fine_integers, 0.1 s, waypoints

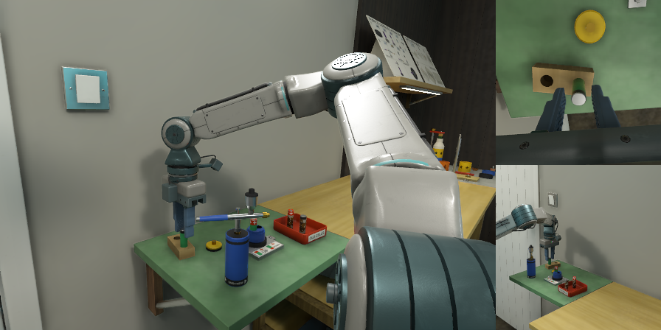R 565 10 885, 0 0 -100, -98 -21 0, 31. Base. Camera -28 217 1174, 83 -52 -21, -53 -85 3
56536,989,88498,24474,-19691,-42,3078,0,0,0

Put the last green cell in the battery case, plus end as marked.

56517,1019,87867,24431,-19769,-179,3078,-17,0,10
